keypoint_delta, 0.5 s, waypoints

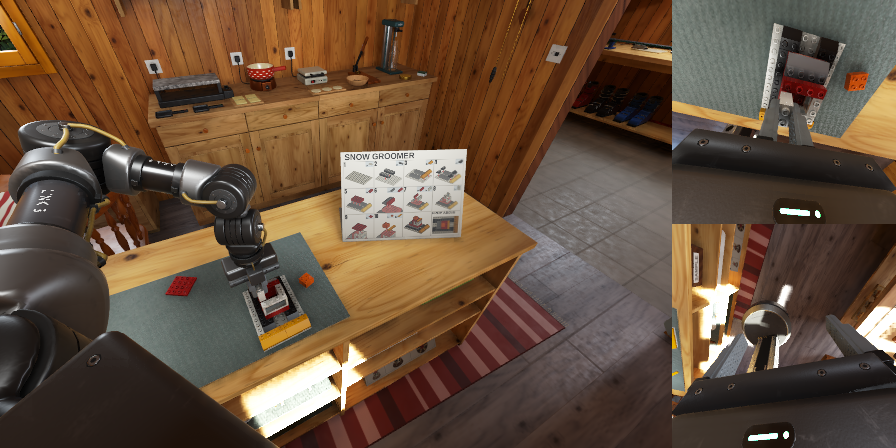R 462 310 135, 0 100 0, 88 0 -47, 110. L -188 570 394, 0 100 0, 87 0 50, 14. Base. Head 28 42. Camera 692, 0 67 74, 100 0 0

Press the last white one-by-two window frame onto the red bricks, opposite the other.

R500500500 L500505500495500496507500503 B500500500 E499500
